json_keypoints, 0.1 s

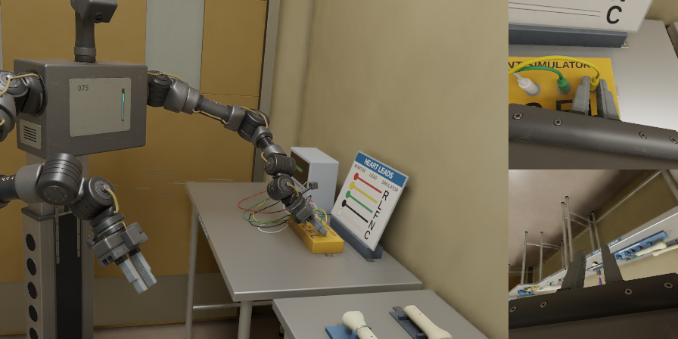R 679 -281 175, 62 18 -76, -28 96 0, 24. L 643 523 71, 59 47 -65, 63 -78 0, 12. Base. Camera 1401 -898 688, -58 77 -26, 78 62 9
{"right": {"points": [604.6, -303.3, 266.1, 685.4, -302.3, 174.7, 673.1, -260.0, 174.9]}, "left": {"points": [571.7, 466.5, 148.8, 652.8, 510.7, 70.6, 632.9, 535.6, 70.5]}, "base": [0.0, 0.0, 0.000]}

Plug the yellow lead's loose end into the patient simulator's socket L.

{"right": {"points": [607.1, -301.9, 265.2, 687.7, -301.0, 173.5, 675.3, -258.7, 173.7]}, "left": {"points": [573.8, 468.0, 131.0, 648.9, 514.0, 48.9, 636.4, 530.0, 48.9]}}
